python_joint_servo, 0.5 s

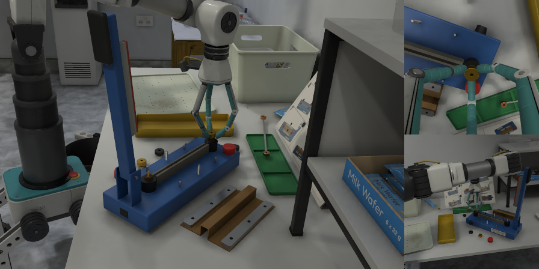R joints 82 103 -98 112 85 -71 -2, 333 -631 798, 0 0 -100, 98 21 0, 18, tips 0 -15 199, 13 8 199, -13 8 199. Torso joints 314. Base. Camera -184 -1440 1282, 46 76 -45, 87 -50 4
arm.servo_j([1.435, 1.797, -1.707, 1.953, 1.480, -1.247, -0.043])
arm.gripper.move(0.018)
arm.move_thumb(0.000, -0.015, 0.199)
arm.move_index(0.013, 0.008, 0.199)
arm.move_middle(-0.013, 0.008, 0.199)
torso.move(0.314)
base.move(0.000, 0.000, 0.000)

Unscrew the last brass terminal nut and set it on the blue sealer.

arm.servo_j([1.381, 1.800, -1.655, 1.960, 1.490, -1.243, -1.319])
arm.gripper.move(0.004)
arm.move_thumb(0.000, -0.002, 0.194)
arm.move_index(-0.004, -0.003, 0.192)
arm.move_middle(0.005, -0.002, 0.192)
torso.move(0.312)
